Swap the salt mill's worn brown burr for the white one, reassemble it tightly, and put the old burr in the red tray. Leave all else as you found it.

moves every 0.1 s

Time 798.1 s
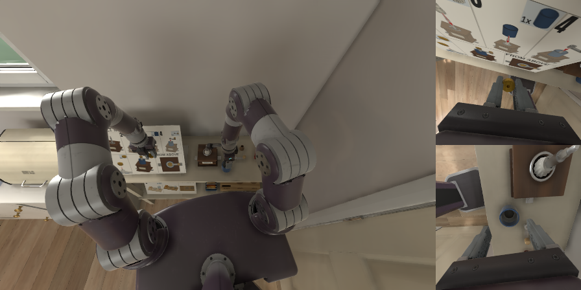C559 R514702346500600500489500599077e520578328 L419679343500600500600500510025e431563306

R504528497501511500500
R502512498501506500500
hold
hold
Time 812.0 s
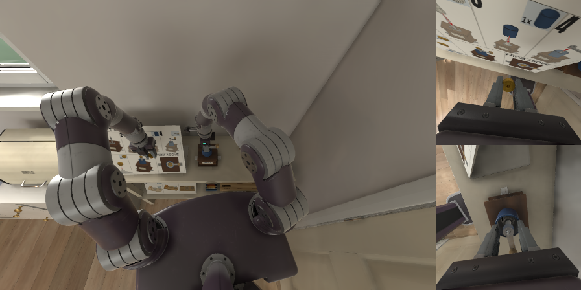C559 R485695364500600500499500600040e507581328 L419679343500600500600500510025e431563306

R501496499
R501487499
R504476500
R518471505
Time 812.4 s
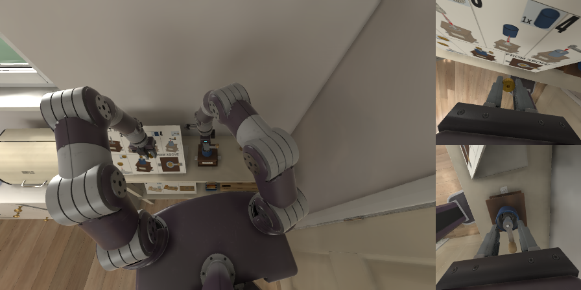C559 R487688364500600500499500600040e508577327 L419679343500600500600500510025e431563306

R534473509 L503499499500501500500
R547483513 L513499498500504500500
R553493515 L526499497500508501500
R555500516 L539499497500511500500
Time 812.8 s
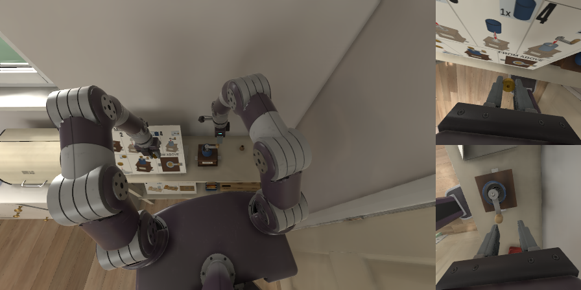C559 R506682370499600500499500600040e520570328 L426679342499600500600501502025e434562306

R555505515 L547499498500513500500
R554511515 L550499501500514499500
R551517514 L550499505500515499500
R546527513 L549499509500515499500
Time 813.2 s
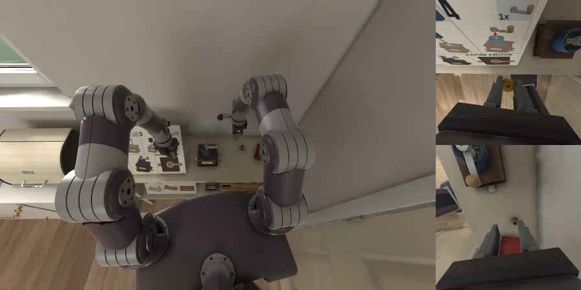C559 R527688377499600500499500600040e531574334 L447679344499600500598501481025e446562307

R540536511 L549499512500515499500
R530544508 L547500516500514499500
R521549505 L546501521500513499500
R511544503 L543503524500511499500
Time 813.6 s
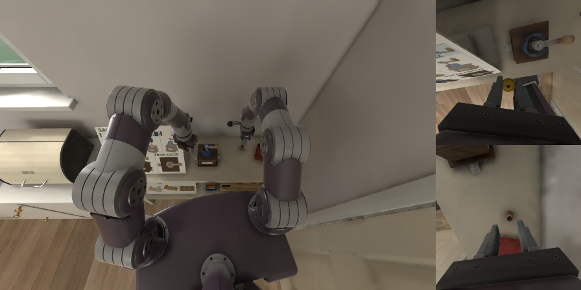C559 R538706380499600499499501600040e539589341 L466680352499600499593501462025e458565310

R505535501 L541504526500510499500
R501520499 L540508527501509499500
L538511526501508499500
L527514519501506499500
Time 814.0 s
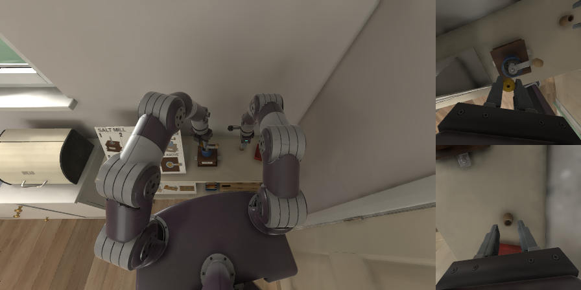C559 R539714381500600500499500600040e539597343 L483684363499600499587501451025e468574316

L516515511501504499500
L505509504
L501503501
hold
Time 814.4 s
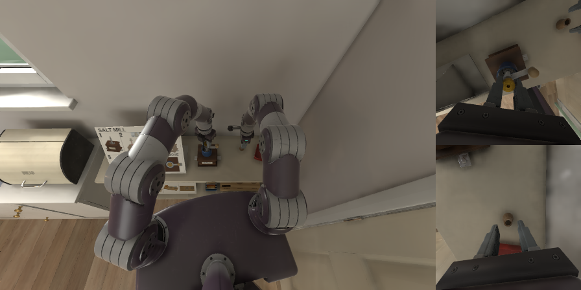C559 R539714381500600500499500600040e539597343 L485688365500600500586500449025e470579318

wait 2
R500499499
L498499499
R499499498
L498498498
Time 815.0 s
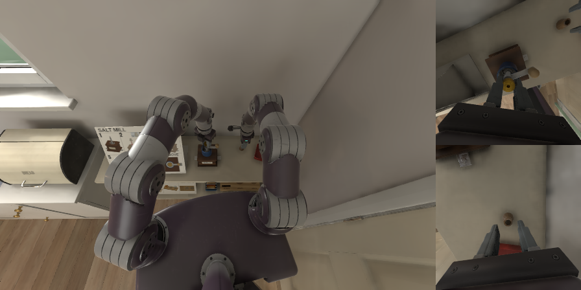C559 R539714381500600500499500600040e539597343 L485688365500600500586500449025e470580318

hold
R499498499
hold
L499500499
L499502499
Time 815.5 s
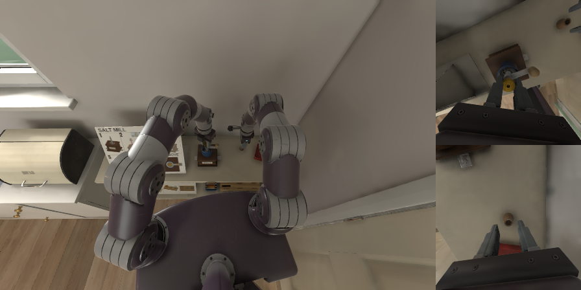C559 R539714380500600500499500600040e539597343 L485688365500600500586500449025e470579318

L499504499
L499505499
L499504498
hold
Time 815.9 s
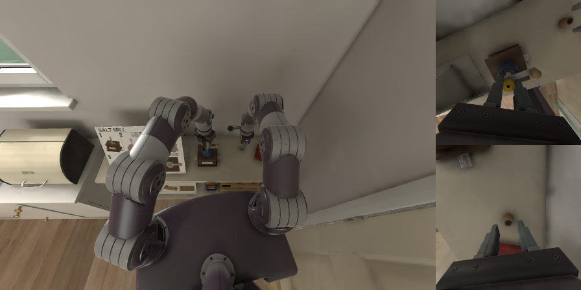C559 R539714380500600500499500600040e539597343 L485690365500600500586500449025e470581319

L499499499
hold
hold
L499501499
L499503499500504500500
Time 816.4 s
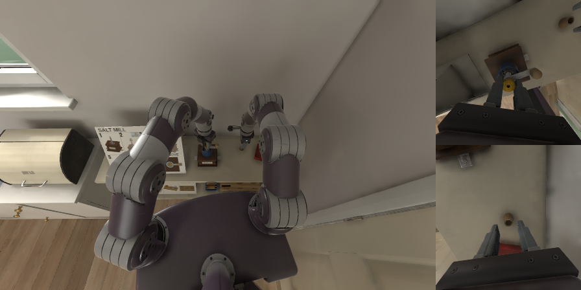C559 R539714380500600500499500600040e539597343 L485690365500600500586500449025e470581319

L499502499500524499500
L499501499500544499500
L499501499500555500500
L499501499500557500500
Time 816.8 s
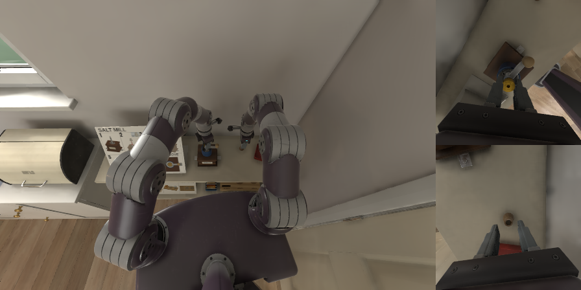C559 R539714381500600500499500600040e539597344 L485690365500600500539500408025e470581320

L499501500500557499500
L498501500500557499500
L498501500500558499500
L498501500500557500500
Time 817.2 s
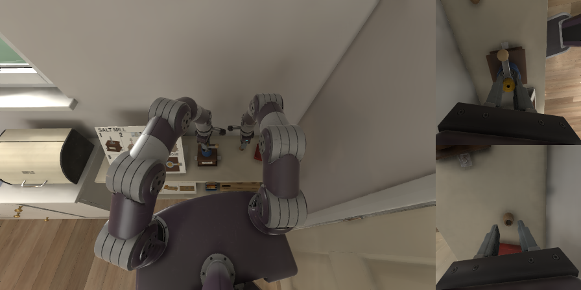C559 R538714381500600500499500600040e539597344 L485690365500600500458500409025e470582320

L498501500500557500500
L499501501500557500500
L499501501500557500500
L499501501500557500500
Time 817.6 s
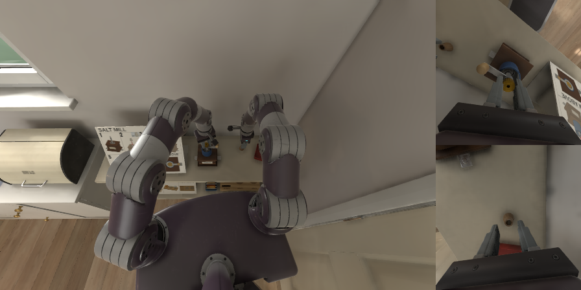C559 R539713381500600500499500600040e539597344 L485690365500600500405500470025e470582320

L499501501500558500500
L499501501500557500500
L499501501500557499500
L500501501500557499500
